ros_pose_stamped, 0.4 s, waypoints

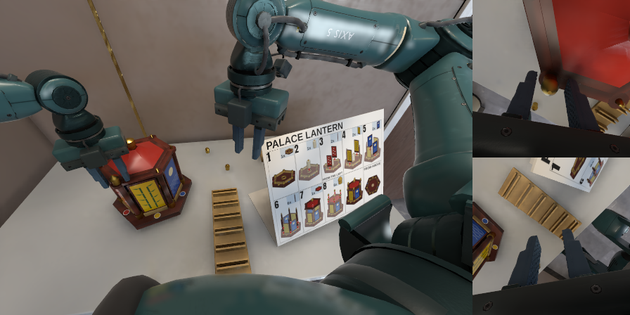R 338 -187 295, -1 0 -100, -85 -53 1, 28. L 488 85 197, -1 1 -100, 3 -100 -1, 34. Base. Head -28 43. Camera 103 -39 526, 65 -34 -68, -46 -89 0
right_pose: {position: {x: 0.3377, y: -0.1872, z: 0.2951}, orientation: {x: 0.875, y: -0.484, z: -0.002, w: 0.003}}
right_gripper: {position: 0.0276}
left_pose: {position: {x: 0.4881, y: 0.0852, z: 0.1971}, orientation: {x: -1.000, y: -0.016, z: 0.005, w: 0.003}}
left_gripper: {position: 0.0345}
base: {forward: 0.0000, left: 0.0000, turn_left: 0.000}
head: {pan: -0.482, tilt: 0.742}

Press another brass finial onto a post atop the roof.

right_pose: {position: {x: 0.3377, y: -0.1872, z: 0.2954}, orientation: {x: 0.875, y: -0.484, z: 0.002, w: 0.000}}
left_pose: {position: {x: 0.4853, y: 0.0855, z: 0.2187}, orientation: {x: -1.000, y: -0.016, z: 0.004, w: 0.004}}
base: {forward: 0.0000, left: -0.0003, turn_left: 0.000}
head: {pan: -0.481, tilt: 0.742}
